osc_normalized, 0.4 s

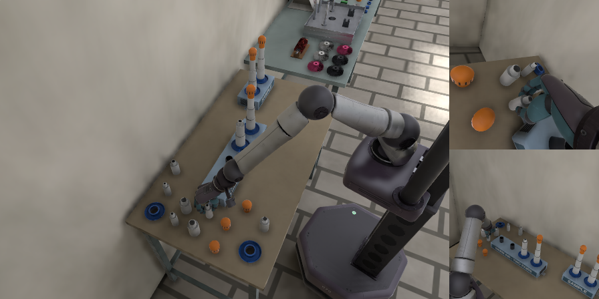R 497 502 812, 0 0 -100, 69 73 0, 18, tips 16 28 124, 23 63 125, 6 60 125, -10 40 62, -21 40 56. Base. Camera 15 886 1884, 44 -47 -77, -77 -64 -6

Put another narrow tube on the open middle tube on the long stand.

[0.084, -0.298, 0.375, 0.001, -0.001, -0.128, 0.93, 0.000, 0.000, 0.000, 0.000, 0.000, 0.000, 0.000, 0.000, 0.000, 0.001, 0.005, -0.019, -0.004, 0.003, -0.014, 0.000, 0.000, 0.000]
